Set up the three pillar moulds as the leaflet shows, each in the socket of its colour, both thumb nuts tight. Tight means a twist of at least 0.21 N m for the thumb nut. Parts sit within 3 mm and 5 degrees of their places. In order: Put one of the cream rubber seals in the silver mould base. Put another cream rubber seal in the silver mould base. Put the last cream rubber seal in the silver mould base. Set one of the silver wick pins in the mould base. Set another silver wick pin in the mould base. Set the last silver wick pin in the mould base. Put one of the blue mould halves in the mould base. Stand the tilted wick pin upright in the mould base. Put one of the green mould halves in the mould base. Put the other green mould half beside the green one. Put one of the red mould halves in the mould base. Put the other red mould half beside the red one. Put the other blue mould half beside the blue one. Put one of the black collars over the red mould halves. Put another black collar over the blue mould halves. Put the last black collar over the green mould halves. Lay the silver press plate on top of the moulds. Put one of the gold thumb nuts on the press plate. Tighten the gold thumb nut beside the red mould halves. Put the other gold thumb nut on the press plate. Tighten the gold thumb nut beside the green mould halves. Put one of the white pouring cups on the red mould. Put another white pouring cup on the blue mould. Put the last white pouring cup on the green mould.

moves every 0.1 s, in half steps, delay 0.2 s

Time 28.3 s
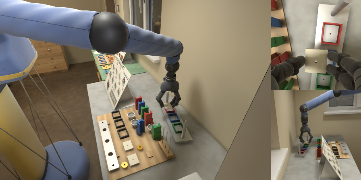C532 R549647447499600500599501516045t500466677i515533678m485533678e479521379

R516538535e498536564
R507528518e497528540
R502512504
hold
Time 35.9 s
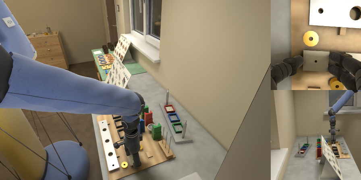C532 R492668365500600500465500594053t500462676i515537678m485537678e439513299

hold
R498484502
R500470504
R509450511500502500500
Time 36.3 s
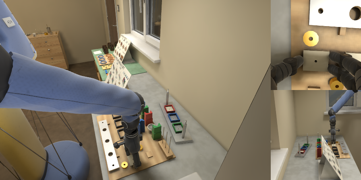C532 R492668365500600500465500594053t500462676i515537678m485537678e438513298

R520434523
R535422542500504500500e523478521
R548416557e538474536
R558416568498506500500
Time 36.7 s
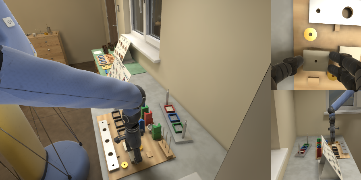C532 R495657368500600501466500594053t500462676i515537678m485537678e439509298

R565418574498506502500
R567420578500506502500
R571422580500508500500
R569430580498508500500e557476572
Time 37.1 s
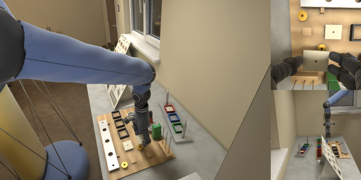C532 R510638384500600500470499595053t500462676i515537678m485537678e448503308

R571442582498508500500e559480582
R572468584500506500500e558492586
R574496583500506498500e560506594
R574528583498508498500
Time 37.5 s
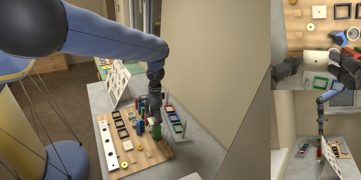C532 R525627400499600500475499597053t500462676i515537678m485537678e460499324

R574548583500508498500
R572560584500506498500
R569564580500506498500
R565566578500506498500e538552624
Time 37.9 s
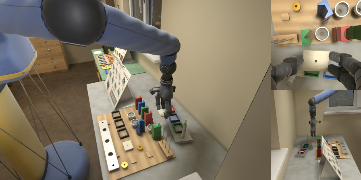C532 R541636418499600500481500598053t500462676i515537678m485537678e472506346

R563568570500508496500e530554620
R552564559
R539558544500504496500
R524544527
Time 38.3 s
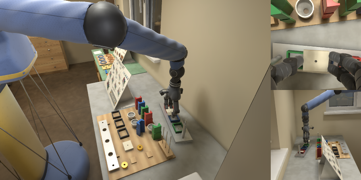C532 R553649431498600500485500599053t500462676i515537678m485537678e478516371

R509530511
R500512502
R498502500
hold
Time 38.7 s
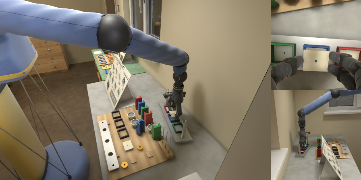C532 R557658436499600500486500599053t500462676i515537678m485537678e479521378

R498498500500500498500
hold
hold
hold
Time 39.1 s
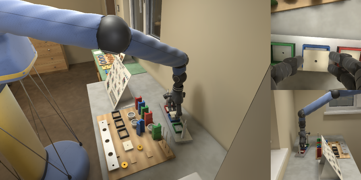C532 R557658436500600500486500599053t500462676i515537678m485537678e479522378

hold
hold
R496494500
hold
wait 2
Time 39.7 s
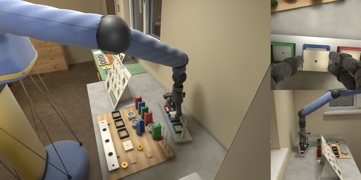C532 R557658436500600500486500599053t500462676i515537678m485537678e479521378

R498500500500500502500
R498504500
R498508500500502502500
R498506500
R498504500
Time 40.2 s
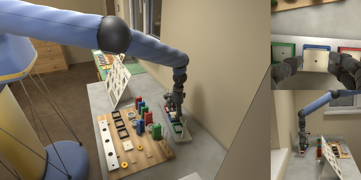C532 R557660436499600500487500599053t500462676i515537678m485537678e479523379

R498500500
hold
Rt500503500i500497499
Rt500501500i500499500m500499500
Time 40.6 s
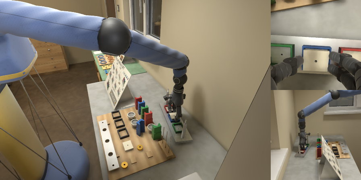C532 R557661436499600500487499599053t500462676i515537678m485537678e479523380

Rt500499500i500501500m500501500
Rt500498500i500503500m500503500
Rt500497500i500504500m500504500
Rt500496500i500504500m500504500
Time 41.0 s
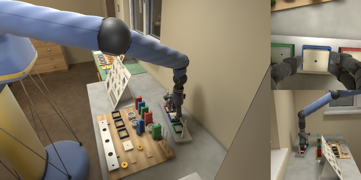C532 R557661436499600500487499599057t500460677i515539678m485539678e479523380

hold
hold
hold
hold
hold
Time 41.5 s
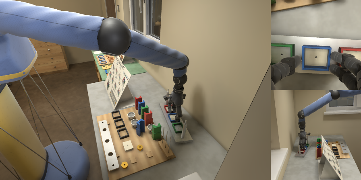C532 R557661436499600500487499599063t500457677i515542678m485542678e478523380

hold
R494484498500498500500
R488468495500494500500t500503500i500497500m500497500
R475446486502484500500i500497499
R456432475500472502500i500498500
R435420458500458502500t500503499i500497499m500497499e489434419
R418418447500446502500t500501500i500499500m500499500e482428405
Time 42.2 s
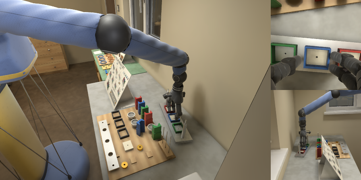C532 R554654434499600501479499598059t500459677i515539678m485540678e478516370

R406424436500436502500e471428396
R398436435500430502500t500499500i500501500m500501500
R393454431500428502500
R389472427498424504500
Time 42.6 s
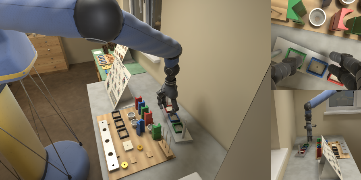C532 R538638422500600500442500582056t500460677i515538678m485539678e472500347

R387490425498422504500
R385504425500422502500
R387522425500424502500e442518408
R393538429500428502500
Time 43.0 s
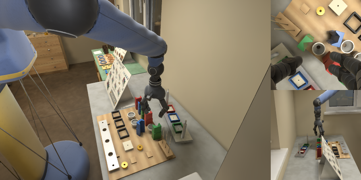C532 R516633407500600499408500540057t500459676i515539678m485539678e461495325

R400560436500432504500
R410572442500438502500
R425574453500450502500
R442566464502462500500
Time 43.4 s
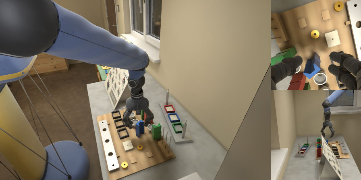C532 R495643393500600499401500489058t500459676i515539678m485539678e451501311

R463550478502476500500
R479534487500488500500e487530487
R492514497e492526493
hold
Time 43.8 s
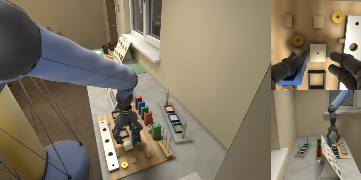C532 R485657386500600500406500465058t500459676i515539678m485539678e447507307

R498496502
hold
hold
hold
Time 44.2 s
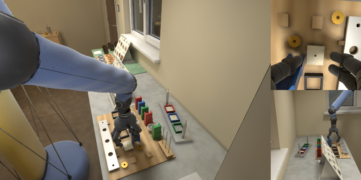C532 R484658385500600500406500465058t500459676i515539678m485539678e446508306

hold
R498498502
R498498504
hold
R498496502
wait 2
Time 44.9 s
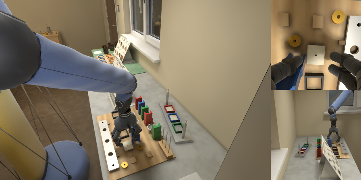C532 R484658386500600500406500465058t500459676i515539678m485539678e447508306

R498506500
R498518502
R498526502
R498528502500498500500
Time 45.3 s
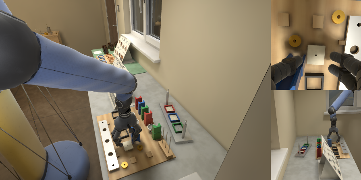C532 R484659386500600500406500465058t500459676i515539678m485539678e447509307

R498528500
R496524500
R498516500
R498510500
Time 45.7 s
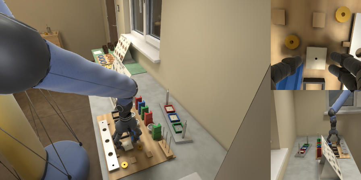C532 R484666386500600500407500464058t500459676i515539678m485539678e448512309

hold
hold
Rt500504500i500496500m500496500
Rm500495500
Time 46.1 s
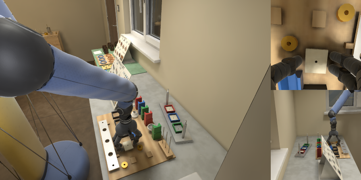C532 R484668386500600500407500464058t500459676i515539678m485539678e449513309

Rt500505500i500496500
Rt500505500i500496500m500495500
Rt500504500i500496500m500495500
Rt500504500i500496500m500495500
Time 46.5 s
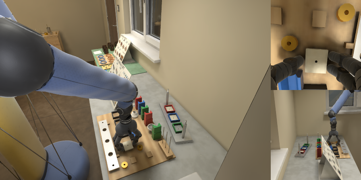C532 R484668386500600500407500464049t500464676i515535678m485535678e449513309

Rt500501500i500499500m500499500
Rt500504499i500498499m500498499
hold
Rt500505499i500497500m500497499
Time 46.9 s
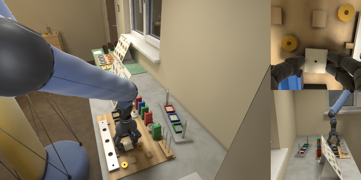C532 R484668386500600500407500464046t500465677i515534678m485533678e449513309

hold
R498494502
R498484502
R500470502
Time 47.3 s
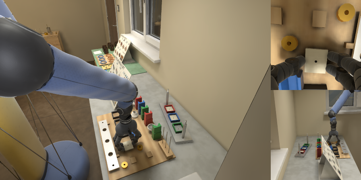C532 R484668386500600500407500464045t500466676i515533678m485533678e449513309

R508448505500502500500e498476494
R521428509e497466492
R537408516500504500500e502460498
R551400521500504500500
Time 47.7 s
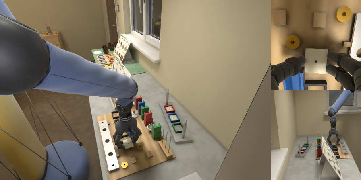C532 R487659387500600500406500465045t500466676i515534678m485533678e448508308

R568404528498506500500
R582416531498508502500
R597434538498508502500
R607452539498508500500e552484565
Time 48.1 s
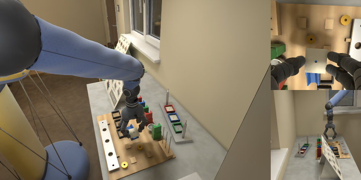C532 R498642391501600500405501468045t500466676i515534678m485533678e451501311

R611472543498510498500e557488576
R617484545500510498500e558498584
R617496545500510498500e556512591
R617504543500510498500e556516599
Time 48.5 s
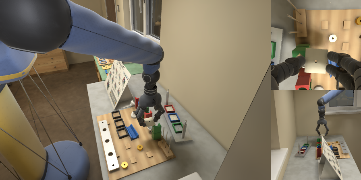C532 R520633399499600500403499475045t500466676i515534678m485533678e461498326

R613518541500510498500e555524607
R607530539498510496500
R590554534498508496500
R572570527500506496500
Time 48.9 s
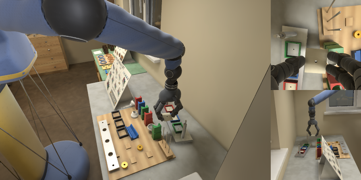C532 R545636408498600501402498482045t500466676i515534678m485533678e472502347

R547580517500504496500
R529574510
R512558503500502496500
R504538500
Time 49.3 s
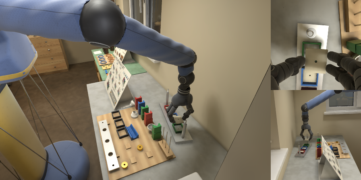C532 R559651413498600500401498486045t500466676i515533678m485533678e477514364

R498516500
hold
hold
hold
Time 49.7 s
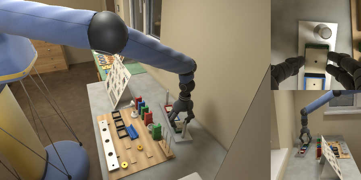C532 R560658414499600500401499487045t500466676i515534678m485533678e477518366

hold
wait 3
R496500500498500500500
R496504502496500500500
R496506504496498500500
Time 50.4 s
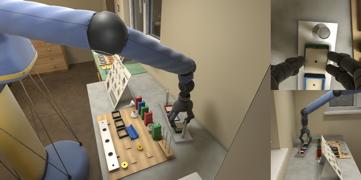C532 R560658414500600500401500486045t500466676i515534678m485533678e477518366

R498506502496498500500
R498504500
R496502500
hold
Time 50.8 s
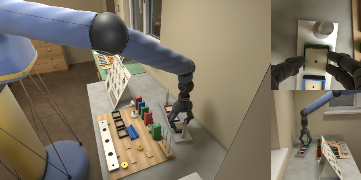C532 R560661414499600498401499486045t500466676i515534678m485533678e477519369

Rt500503499i500497499m500498500
Rt500501500i500499500m500499500
Rt500499500i500501500m500501500
Rt500498500i500503500m500502500
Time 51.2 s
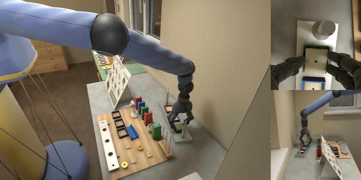C532 R560661414499600498401499486045t500466676i515533678m485533678e477519369

Rt500497500i500504500m500504500
Rt500496500i500504500m500504500
hold
Ri500501500m500501500
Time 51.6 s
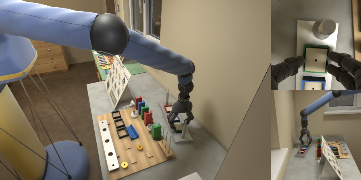C532 R560661414499600498401499486052t500463677i515537678m485537678e477519369

hold
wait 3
R496482500
R494466498t500504500i500495500m500496500
R488442493t500512500i500488500m500488500
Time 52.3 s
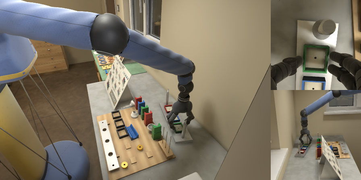C532 R560660414499600498401499486055t500461677i515538678m485538678e477519368

R477422483500498502500t500512500i500487500m500488500
R470400474498494502500t500512500i500487500m500488500e491438452
R460392465498492502500t500505500i500496500m500497500e488432441
R449394457498492504500t500504499i500497499m500497499e477434429
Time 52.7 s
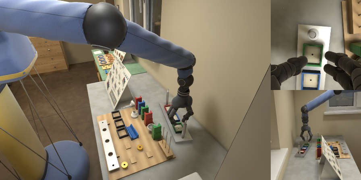C532 R556642410500600497401499483027t500475677i515524678m485524678e476508358

R436406448498492504500t500503500i500496500m500497500e471444422
R428426437498488506500t500505500i500495500m500495500
R424446433498488506500
R426482439498488506500t500501500i500499500m500499500
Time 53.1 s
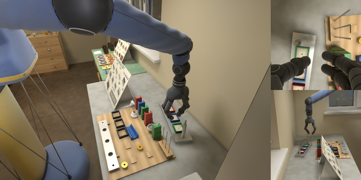C532 R543625398499600496403498476018t500480676i515519678m485521678e469494339

R441498452498490504500t500504499i500496499m500497499
R462512468498494504500t500501500i500499500m500499500
R477516483t500503499i500497499m500497499
R490510495t500499500i500501500m500499500
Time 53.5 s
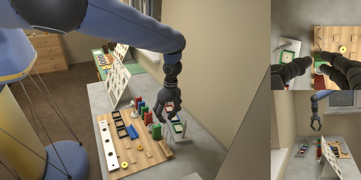C532 R533625389497600495405496470013t500482676i515517678m485519678e462493327

hold
Rt500498501m500500501
R496496500500498500500
R496496500
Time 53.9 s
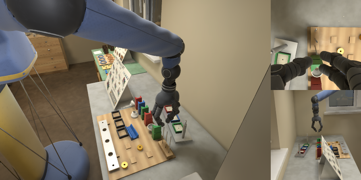C532 R532627388497600495405495470014t500481676i515518678m485518678e462494326

R496496500500500500500
hold
R496504502
R496510500
R496522500
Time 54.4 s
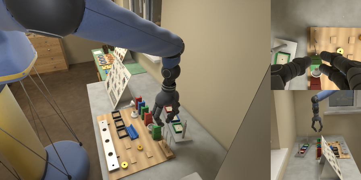C532 R532628388496600495405495470015t500481677i515518678m485518678e462494326

R496530500e509514509
R496544500
R496550500
R496554500
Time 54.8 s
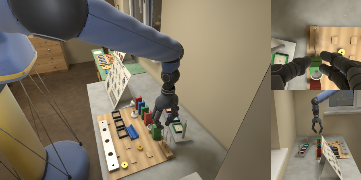C532 R532634388496600495405495470015t500481677i515518678m485518678e463497328

R496552500
R496546500
R496540500
R498526500
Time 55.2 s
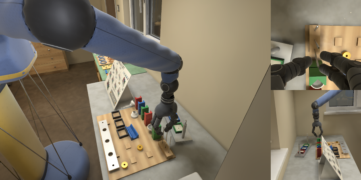C532 R531646388496600495405495470015t500481677i515518678m485518678e464503331

R498516500
hold
R496500502
Rt500504500i500496500m500495500
